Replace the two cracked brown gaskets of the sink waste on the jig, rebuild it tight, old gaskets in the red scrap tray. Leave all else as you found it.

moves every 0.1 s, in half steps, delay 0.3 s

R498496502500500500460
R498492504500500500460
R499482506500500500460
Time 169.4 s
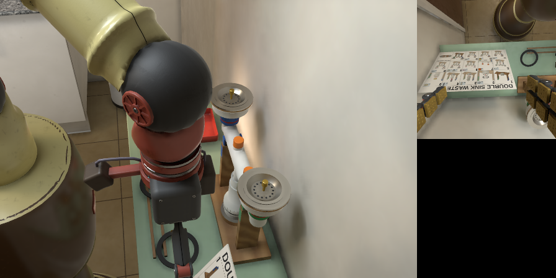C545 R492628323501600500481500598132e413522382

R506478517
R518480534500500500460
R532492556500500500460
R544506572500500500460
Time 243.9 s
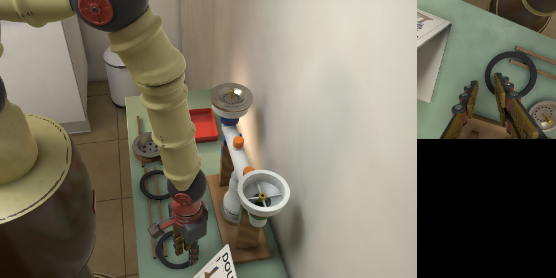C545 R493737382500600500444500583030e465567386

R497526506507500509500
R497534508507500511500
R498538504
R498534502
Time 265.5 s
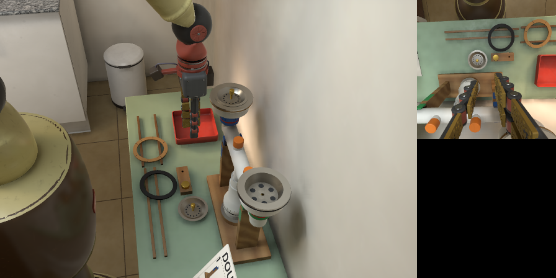C545 R494678437501600499480501598030e427531413

R445556578
R445556578
R445558576
R447558576
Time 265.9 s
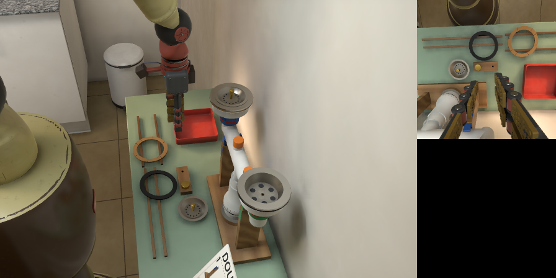C545 R482691456501600499480501598030e429535423

R447560576
R447562574
R449564575
R449568573
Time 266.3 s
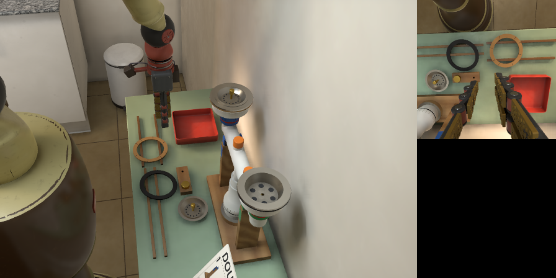C545 R471703472500600499480501598030e431542436

R454574567
R459576562
R467578544
R479572528
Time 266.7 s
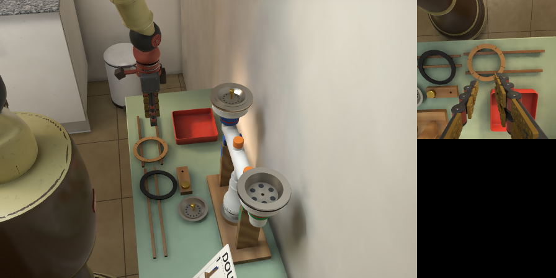C545 R462715486500600499480501598030e431552451

R491554511
R498532504
R498514498
hold
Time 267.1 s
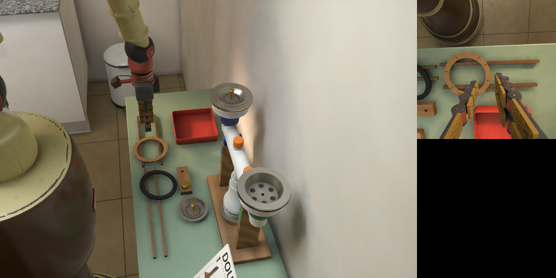C545 R455733497500600499480501598030e432565463

hold
hold
hold
hold
